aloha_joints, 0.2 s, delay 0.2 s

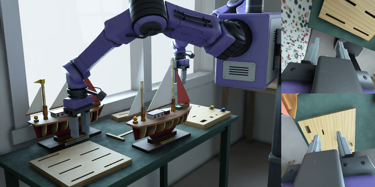R joints 128 48 29 102 -50 -67 -27, 501 -311 238, 0 1 -100, 98 -19 0, 42. L joints 136 62 13 92 -49 -67 30, 477 481 212, 0 0 -100, 4 -100 0, 45. Torso joints 833. Base. Camera -268 1235 598, 53 -81 -24, -84 -55 -2
[2.367, 1.083, 0.229, 1.600, -0.859, -1.162, 0.517, 0.47, 2.233, 0.831, 0.506, 1.776, -0.868, -1.162, -0.475, 0.45, 0.833, 0.000, 0.000, 0.000]

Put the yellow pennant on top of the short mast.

[2.366, 1.083, 0.229, 1.600, -0.861, -1.160, 0.517, 0.47, 2.219, 1.083, 0.384, 1.759, -1.052, -1.113, -0.663, 0.45, 0.833, 0.000, 0.000, 0.000]
